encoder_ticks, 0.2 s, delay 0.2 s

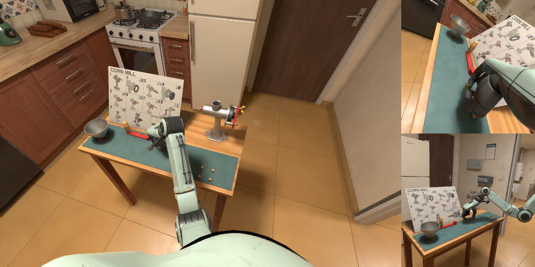R joints -46 23 99 17 -87 -22, 444 491 34, -1 1 -100, 29 96 1, 1, tips 22 41 128, 25 68 131, 8 54 75, -13 51 67. Torso joints 585. Base. Head 31 49. Camera 96 42 739, 56 34 -75, 52 -85 0
1522,2309,3170,2236,1055,1794,1,22,41,128,25,68,131,8,54,75,-13,51,67,585,0,0,2048,2406,2603

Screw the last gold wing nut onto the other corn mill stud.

1665,2253,3276,2413,1033,1819,1,23,51,124,27,58,125,8,54,76,-13,51,67,585,0,0,2048,2404,2603
